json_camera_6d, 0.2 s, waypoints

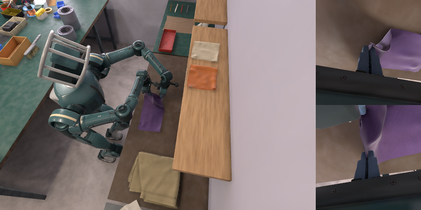R -59 -84 1294, 21 54 82, -16 84 -51, 2. L 28 -69 1289, -14 54 83, -16 81 -56, 2. Base. Camera 1929, 0 -53 -85
{"right": {"position": [-0.059, -0.084, 1.294], "rotation": [0.965, 0.025, -0.259, -0.160, 0.843, -0.514], "gripper": 0.002}, "left": {"position": [0.028, -0.069, 1.289], "rotation": [0.976, 0.216, 0.025, -0.165, 0.810, -0.562], "gripper": 0.002}, "base": [0.000, 0.000, 0.000]}

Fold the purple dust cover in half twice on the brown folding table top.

{"right": {"position": [-0.062, -0.077, 1.282], "rotation": [0.963, 0.037, -0.267, -0.169, 0.855, -0.490], "gripper": 0.004}, "left": {"position": [0.027, -0.064, 1.276], "rotation": [0.979, 0.200, 0.024, -0.166, 0.866, -0.472], "gripper": 0.000}, "base": [0.000, 0.000, 0.000]}
